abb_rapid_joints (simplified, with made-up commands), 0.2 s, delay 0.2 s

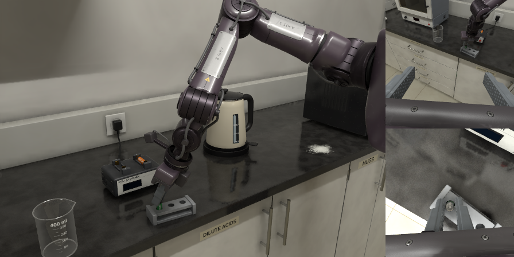R joints -54 135 21 100 -51 -6 13, 516 -428 62, 23 -34 -91, -83 -56 0, 17. L joints 26 61 6 144 -65 10 -87, 393 81 353, 41 -81 -41, -90 -43 -5, 110. Torso joints 799. Camera 888 267 538, -53 -77 -34, -82 57 0
T_ROB_R: MoveAbsJ [-54.4,135.4,21.1,100.1,-50.6,-6.2,13.0], v10, fine, tool0;
T_ROB_R: g_MoveTo 17.2;
T_ROB_L: MoveAbsJ [26.5,60.9,5.5,144.3,-64.8,10.1,-86.9], v10, fine, tool0;
T_ROB_L: g_MoveTo 110.0;
Set_torso [798.7];

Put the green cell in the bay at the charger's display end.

T_ROB_R: MoveAbsJ [-53.3,135.0,21.0,100.6,-51.0,-5.8,12.7], v30, fine, tool0;
T_ROB_R: g_MoveTo 8.4;
T_ROB_L: MoveAbsJ [26.4,60.9,5.6,144.3,-64.8,10.1,-86.9], v10, fine, tool0;
